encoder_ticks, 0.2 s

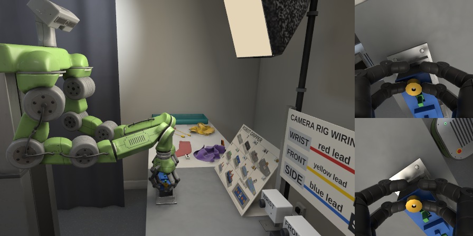R joints -17 -24 91 35 45 -128 -83, 473 -82 58, 1 -1 -100, -82 57 -1, 13, tips 19 -15 130, 18 14 130, -18 18 132, -18 -19 132. L joints -14 -13 72 49 54 -140 -135, 493 96 57, -1 0 -100, 92 -39 -1, 13, tips 18 15 130, 18 -14 129, -18 -18 132, -18 18 131. Torso joints 699. Base. Camera 406 -982 604, 13 96 -25, 99 -13 2
1857,1775,3085,2449,2561,594,1101,13,19,-15,130,18,14,130,-18,18,132,-18,-19,132,1891,1900,2870,2610,2666,452,513,13,18,15,130,18,-14,129,-18,-18,132,-18,18,131,699,0,0,2048

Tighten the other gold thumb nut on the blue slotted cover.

1857,1768,3101,2433,2562,602,1186,25,19,-22,131,18,21,130,-18,21,131,-18,-21,131,1891,1906,2850,2630,2669,451,421,25,18,22,131,18,-22,131,-18,-21,132,-18,21,131,699,0,0,2048
